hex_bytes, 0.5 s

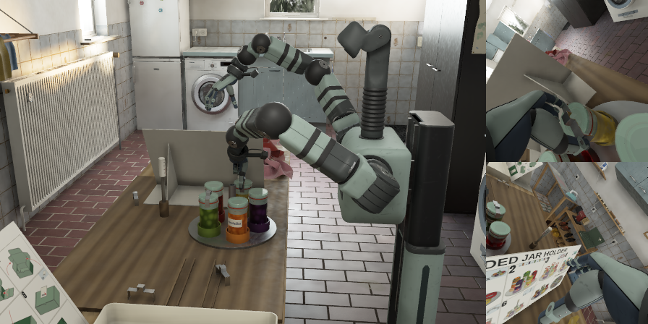R -73 378 1775, 0 100 0, -94 0 -34, 81, tips 13 -10 103, 18 89 104, 3 90 105, -11 90 102. L -4 578 1547, -4 100 -3, -7 -3 -100, 40, tips 13 -4 104, 13 -75 105, 5 -38 53, -9 -36 47. Base. Camera 720, 0 31 95, 100 0 0

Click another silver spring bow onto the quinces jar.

8008008008008008000008008008008008008008008008008008008008068018148008008007BF7EF9B48487E465D83D800800800800800800800800800
